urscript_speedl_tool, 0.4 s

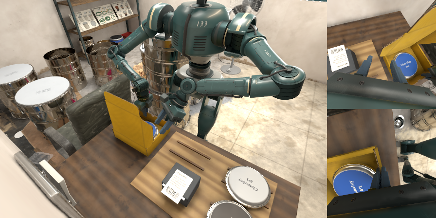R -128 715 764, 1 100 2, 57 -2 82, 2. L -31 542 501, -57 79 -24, -35 3 94, 51. Base. Camera 763, -2 66 75, 100 3 0

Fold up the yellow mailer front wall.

speedl(in_tool([-0.011, 0.002, 0.000, 0.00, 0.00, 0.03]), a=5) # right
rq_move(255) # right
speedl(in_tool([0.004, 0.000, 0.003, -0.02, 0.00, 0.02]), a=5) # left
rq_move(136) # left
set_base([0.000, 0.000, 0.000])
